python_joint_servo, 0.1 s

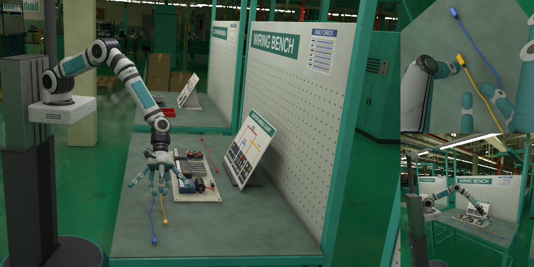R joints 27 56 81 -59 31 -85, 645 -428 921, 14 -57 -81, -23 78 -59, 42, tips 0 -29 146, 111 -36 131, 17 23 146, -17 23 146, -111 -36 131. Torso joints 763. Base. Camera 895 -1758 1531, -8 96 -27, 99 10 6
arm.servo_j([0.478, 0.977, 1.417, -1.030, 0.544, -1.475])
arm.gripper.move(0.042)
arm.move_thumb(0.000, -0.029, 0.146)
arm.move_index(0.111, -0.036, 0.131)
arm.move_middle(0.017, 0.023, 0.146)
arm.move_ring(-0.017, 0.023, 0.146)
arm.move_little(-0.111, -0.036, 0.131)
torso.move(0.763)
base.move(0.000, 0.000, 0.000)

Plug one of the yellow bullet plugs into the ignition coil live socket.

arm.servo_j([0.467, 1.030, 1.372, -1.178, 0.533, -1.337])
arm.gripper.move(0.043)
arm.move_thumb(0.000, -0.030, 0.147)
arm.move_index(0.114, -0.037, 0.128)
arm.move_middle(0.018, 0.024, 0.146)
arm.move_ring(-0.018, 0.024, 0.146)
arm.move_little(-0.114, -0.037, 0.128)
